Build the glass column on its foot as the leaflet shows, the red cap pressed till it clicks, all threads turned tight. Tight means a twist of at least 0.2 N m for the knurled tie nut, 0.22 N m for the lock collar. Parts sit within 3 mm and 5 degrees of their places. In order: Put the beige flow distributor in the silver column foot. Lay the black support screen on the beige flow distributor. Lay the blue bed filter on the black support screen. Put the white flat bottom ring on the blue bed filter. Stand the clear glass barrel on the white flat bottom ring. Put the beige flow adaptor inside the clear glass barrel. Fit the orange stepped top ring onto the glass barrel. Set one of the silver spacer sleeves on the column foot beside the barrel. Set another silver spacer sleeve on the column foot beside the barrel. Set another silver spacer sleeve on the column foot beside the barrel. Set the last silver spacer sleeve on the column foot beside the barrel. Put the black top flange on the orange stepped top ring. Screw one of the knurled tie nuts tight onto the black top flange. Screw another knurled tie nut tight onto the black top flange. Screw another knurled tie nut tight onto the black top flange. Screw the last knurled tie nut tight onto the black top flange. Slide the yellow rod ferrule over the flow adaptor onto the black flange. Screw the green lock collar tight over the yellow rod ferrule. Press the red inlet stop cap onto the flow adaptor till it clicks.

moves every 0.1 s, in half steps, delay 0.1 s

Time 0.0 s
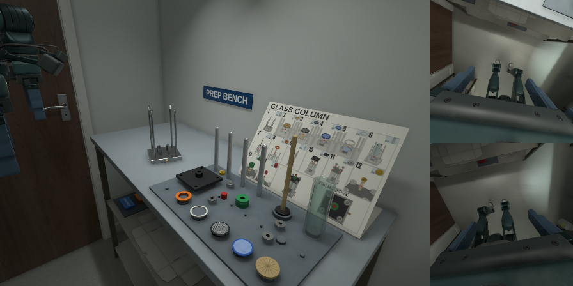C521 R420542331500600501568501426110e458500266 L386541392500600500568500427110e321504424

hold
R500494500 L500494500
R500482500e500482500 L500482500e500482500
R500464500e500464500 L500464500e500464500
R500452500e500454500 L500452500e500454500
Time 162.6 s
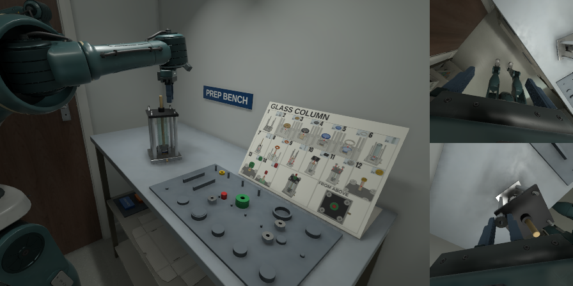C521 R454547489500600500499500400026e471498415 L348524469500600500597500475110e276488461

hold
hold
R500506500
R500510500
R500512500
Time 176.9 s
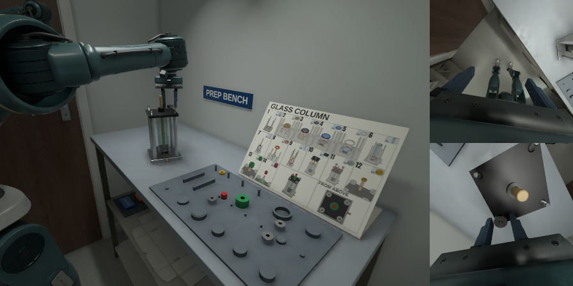C521 R454554489499600500405500470036e471500415 L348524469500600500597500475110e276488461

R500500500502386500500e502498498
R500500500500384500500
R500500500500384500500
R500500502500384500500
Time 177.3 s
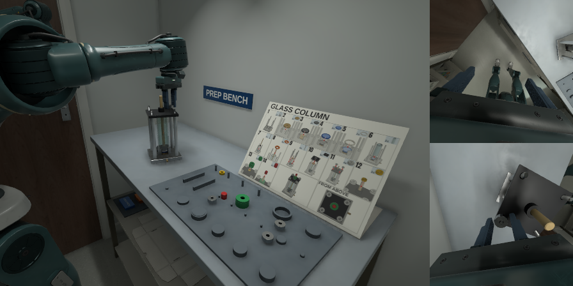C521 R454554489500600501458501409036e471500415 L348524469500600500597500475110e276488461

R500500500500386500500
R500500500500384500500
R500500500500384500500
R500500500500386500500
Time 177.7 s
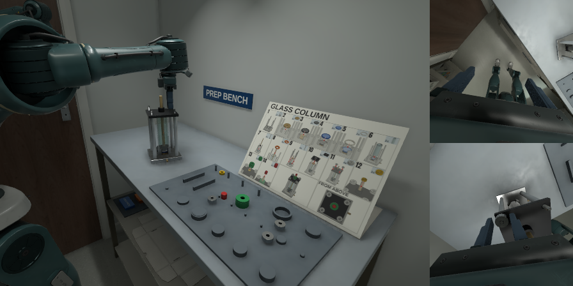C521 R454554489500600501539501408036e472502415 L348524469500600500597500475110e276488461

R500500500498386500500
R500500500498388500500e498496500
R500500500500422500500
R500500500500464500500
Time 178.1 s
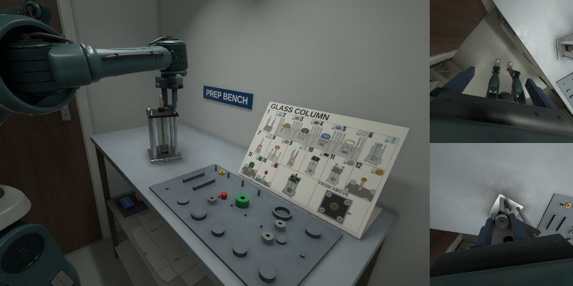C521 R454554489500600501593500464036e471502415 L348524469500600500597500475110e276488461

hold
R500500500500500500464
hold
hold
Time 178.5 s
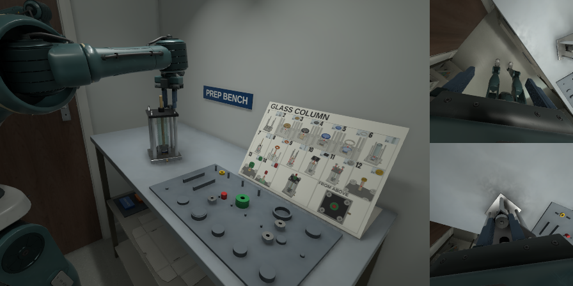C521 R454554489500600500596500471027e471502415 L348524469500600500597500475110e276488461

hold
R498500500500504500500
R498500500500538500500
R498500500500582500500
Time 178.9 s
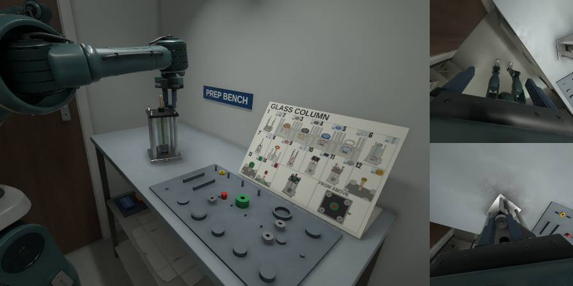C521 R454554489500600501595500467026e472502415 L348524469500600500597500475110e276488461

R498500500500608500500
R498500500500614500500
R498500500500614500500
R498500502500614500500
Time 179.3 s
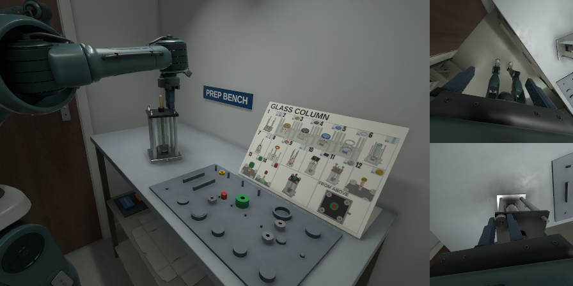C521 R454554489500600500545501411026e472502415 L348524469500600500597500475110e276488461

R498500502500616500500
R498500502500616500500e498490500
R498500502500614500500
R498500502500614498500
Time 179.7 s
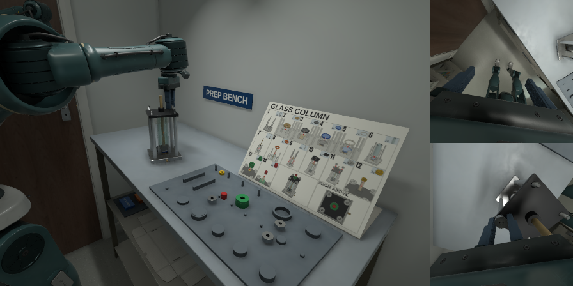C521 R454554489499600501464500407026e471501415 L348524469500600500597500475110e276488461

R498500502500614500500
R498498502500616500500
R498498502500614500500
R498498502500616500500
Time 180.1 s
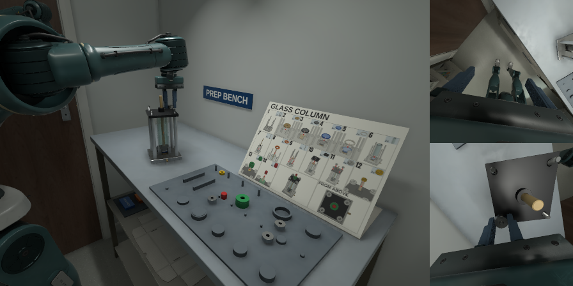C521 R454554489500600500407500464026e471500415 L348524469500600500597500475110e276488461

R498498502500616500500
R498498502500614500500
R498498502500616498500e498488498
R498498502500616498500
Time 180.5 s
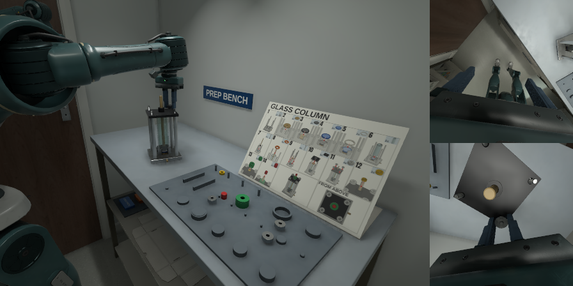C521 R454554489499600500411499545026e471500415 L348524469500600500597500475110e276488461

R498498502500614498500
R498498502500614500500
R498498502500616500500
R498498502500616500500
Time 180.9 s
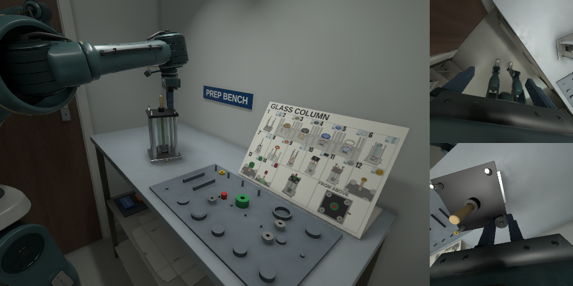C521 R454554489499600501473499596026e471498415 L348524469500600500597500475110e276488461

R498498502500616500500
R498498502500616500500
R498498500498616500500e496490502
R498498500498612500500
